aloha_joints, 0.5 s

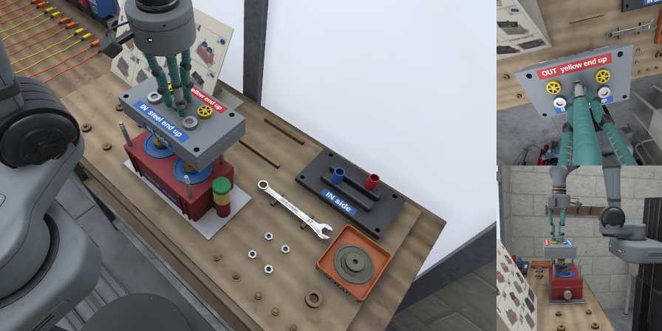R joints -29 36 -3 125 -19 68 -55, 436 43 1112, 1 0 -100, 49 -87 1, 29. Torso joints 835. Base. Camera 155 -365 1560, 46 37 -81, 65 -76 2
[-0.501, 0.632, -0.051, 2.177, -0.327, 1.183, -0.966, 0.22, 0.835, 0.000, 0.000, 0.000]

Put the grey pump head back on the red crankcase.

[-0.516, 0.653, -0.132, 2.260, -0.326, 1.180, -0.961, 0.00, 0.835, 0.000, 0.000, 0.000]
